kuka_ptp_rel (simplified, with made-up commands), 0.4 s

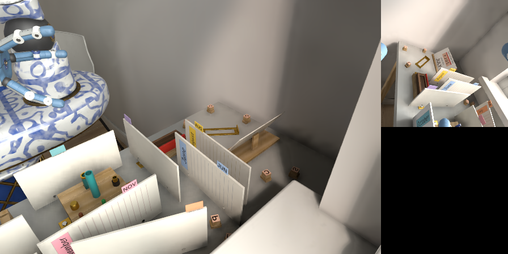R joints 119 16 -37 145 53 101 -84, 45 -228 264, 89 -43 -17, -42 -90 10, 142, tips 0 -82 147, 71 41 147, -71 41 147. Torso joints 474. Base. Camera -81 -813 470, 51 63 -59, 76 -65 -5

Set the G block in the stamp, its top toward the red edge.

PTP_REL {A1 0.02, A2 0.06, A3 0.01, A4 -0.02, A5 -0.01, A6 0.00, A7 -0.08}
GRIP(92.3)
SET_thumb({thumb_x 0.0, thumb_y 34.6, thumb_z 6.1})
SET_index({index_x -27.8, index_y -16.4, index_z 5.7})
SET_middle({middle_x 27.8, middle_y -16.4, middle_z 5.7})
